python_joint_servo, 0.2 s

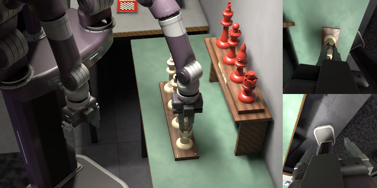R joints -8 11 32 125 0 13 8, 315 -151 202, 0 0 -100, 0 -100 0, 94. L joints -7 45 25 81 0 29 -42, 495 139 120, 0 0 -100, -74 -67 0, 21. Torso joints 808. Base. Camera 1048 -727 1163, -49 57 -66, 77 64 -2
right.servo_j([-0.143, 0.185, 0.551, 2.176, 0.000, 0.230, 0.143])
right.gripper.move(0.094)
left.servo_j([-0.115, 0.793, 0.431, 1.409, 0.002, 0.505, -0.726])
left.gripper.move(0.021)
torso.move(0.808)
base.move(0.000, 0.000, 0.000)

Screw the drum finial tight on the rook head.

right.servo_j([-0.141, 0.179, 0.564, 2.168, 0.002, 0.231, 0.139])
left.servo_j([-0.122, 0.801, 0.415, 1.423, -0.012, 0.492, -1.179])
left.gripper.move(0.000)
base.move(0.000, 0.000, -0.001)
